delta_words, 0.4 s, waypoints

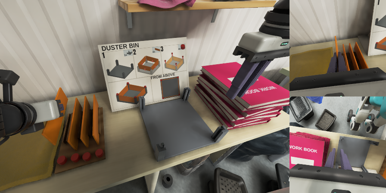R 278 232 273, 0 100 0, -96 0 -28, 20. L -317 318 290, -22 64 73, 96 0 28, 5. Base. Head -15 42. Camera 435, 0 67 74, 100 0 0

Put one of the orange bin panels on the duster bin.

R right 0 L right 43 up 27 near 4 cw 13 close 5 B500500500
